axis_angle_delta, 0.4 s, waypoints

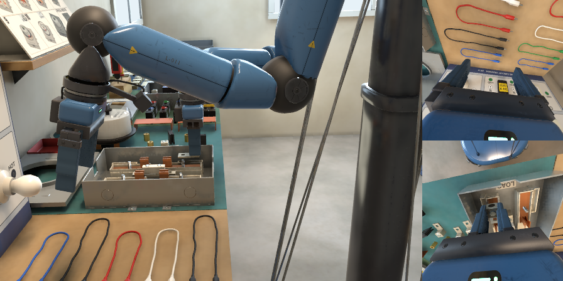R 347 -73 87, 0 0 -100, 0 100 0, 23. L 526 305 203, 24 5 -97, -1 100 5, 94. Base. Camera 303 926 475, 0 -94 -35, -100 1 -3

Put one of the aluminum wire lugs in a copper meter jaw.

right position: 0.0 0.0 -0.2; rotation: 0.68 -0.71 0.19 0.1; gripper: 0.0
left position: 0.0 0.0 0.0
base: 0.0 0.0 0.0
